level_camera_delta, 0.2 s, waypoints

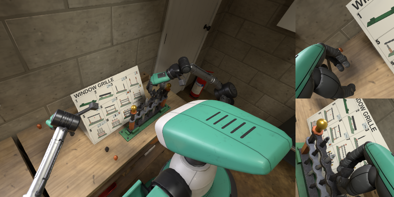R 118 578 607, -5 100 2, -100 -5 -2, 6, tips 16 34 124, 24 55 126, 6 55 125, -9 40 59, -19 37 57. L -244 601 359, 1 100 1, 71 1 -70, 35, tips 15 -22 124, 24 -72 125, 6 -72 125, -10 -40 66, -22 -39 59. Base. Camera 815, 11 71 69, 99 -15 0

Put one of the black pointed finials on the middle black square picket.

R500503499500500499494t501520492i497491497m500493497r500500499l501500500 L501499500500500500500t500500500i500500500m499499500r500500499l500500500 B500500500
